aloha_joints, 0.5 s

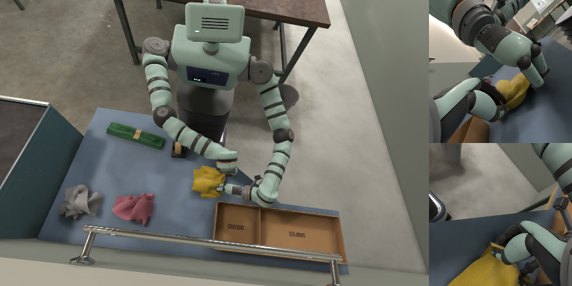R joints 103 7 -70 54 114 -94 6, 531 138 23, -1 -42 -91, 0 91 -42, 1, tips 14 34 103, 18 48 105, 4 48 105. L joints 68 45 -36 64 146 -90 -47, 610 140 20, -8 -41 -91, 0 91 -41, 1, tips 13 -36 102, 17 -49 104, 3 -49 104. Torso joints 119. Base. Camera 810 32 875, -44 5 -90, -11 99 11
[1.179, 0.789, -0.627, 1.119, 2.552, -1.579, -0.818, 0.01, 0.013, -0.036, 0.102, 0.017, -0.049, 0.104, 0.003, -0.049, 0.104, 1.805, 0.114, -1.215, 0.943, 1.987, -1.637, 0.103, 0.01, 0.014, 0.034, 0.103, 0.018, 0.048, 0.105, 0.004, 0.048, 0.105, 0.119, 0.000, 0.000, 0.000]

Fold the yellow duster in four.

[1.173, 0.789, -0.622, 1.111, 2.559, -1.585, -0.827, 0.00, 0.014, -0.043, 0.100, 0.018, -0.045, 0.103, 0.004, -0.047, 0.103, 1.808, 0.105, -1.218, 0.938, 1.977, -1.632, 0.104, 0.00, 0.014, 0.042, 0.100, 0.017, 0.040, 0.102, 0.004, 0.045, 0.104, 0.118, 0.000, 0.000, 0.000]
